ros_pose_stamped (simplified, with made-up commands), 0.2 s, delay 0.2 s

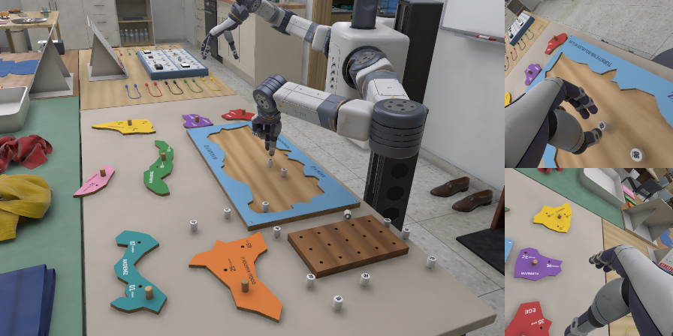R 501 -241 229, 0 0 -100, 100 0 0, 96, tips 15 -12 123, 21 106 124, 4 106 125, -13 107 122, -28 104 102. L 333 232 68, 0 0 -100, -4 100 0, 22, tips 15 -28 124, 24 -65 125, 6 -65 125, -10 -40 66, -21 -39 59. Base. Camera 410 1294 549, -2 -89 -46, -100 2 1
right_pose: {position: {x: 0.5005, y: -0.2407, z: 0.2291}, orientation: {x: -0.707, y: -0.708, z: 0.000, w: 0.001}}
right_gripper: {position: 0.0960}
right_thumb: {thumb_x: 0.0150, thumb_y: -0.0120, thumb_z: 0.1231}
right_index: {index_x: 0.0211, index_y: 0.1057, index_z: 0.1242}
right_middle: {middle_x: 0.0040, middle_y: 0.1063, middle_z: 0.1253}
right_ring: {ring_x: -0.0125, ring_y: 0.1067, ring_z: 0.1216}
right_little: {little_x: -0.0281, little_y: 0.1044, little_z: 0.1022}
left_pose: {position: {x: 0.3335, y: 0.2316, z: 0.0678}, orientation: {x: -0.019, y: 1.000, z: -0.001, w: 0.000}}
left_gripper: {position: 0.0218}
left_thumb: {thumb_x: 0.0150, thumb_y: -0.0283, thumb_z: 0.1244}
left_index: {index_x: 0.0239, index_y: -0.0648, index_z: 0.1254}
left_middle: {middle_x: 0.0064, middle_y: -0.0653, middle_z: 0.1252}
left_ring: {ring_x: -0.0098, ring_y: -0.0403, ring_z: 0.0656}
left_little: {little_x: -0.0212, little_y: -0.0395, little_z: 0.0594}
base: {forward: 0.0000, left: 0.0000, turn_left: 0.000}

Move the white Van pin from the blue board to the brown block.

right_pose: {position: {x: 0.5005, y: -0.2406, z: 0.2294}, orientation: {x: -0.707, y: -0.707, z: 0.000, w: 0.000}}
left_pose: {position: {x: 0.3337, y: 0.2321, z: 0.0577}, orientation: {x: -0.018, y: 1.000, z: 0.000, w: 0.000}}
left_gripper: {position: 0.0214}
left_thumb: {thumb_x: 0.0150, thumb_y: -0.0290, thumb_z: 0.1240}
left_index: {index_x: 0.0238, index_y: -0.0644, index_z: 0.1250}
left_middle: {middle_x: 0.0068, middle_y: -0.0654, middle_z: 0.1255}
left_ring: {ring_x: -0.0098, ring_y: -0.0404, ring_z: 0.0659}
left_little: {little_x: -0.0213, little_y: -0.0389, little_z: 0.0599}
